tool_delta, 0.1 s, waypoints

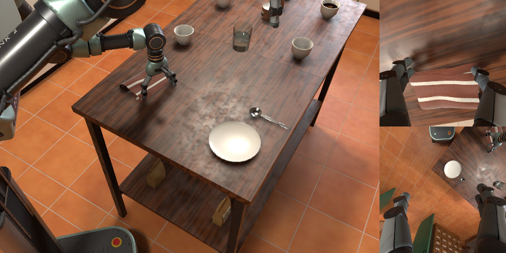R 134 360 637, 0 100 0, -21 0 98, 126, tips 0 -75 146, 12 74 147, -12 74 147. L -130 935 996, -1 100 -1, -79 -1 -62, 115, tips 0 66 145, 12 -66 147, -12 -66 147. Camera 951, -1 76 65, 100 1 0

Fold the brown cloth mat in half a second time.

R499500500500500500500 L499503503500500499506t500503500i500499500m500497500
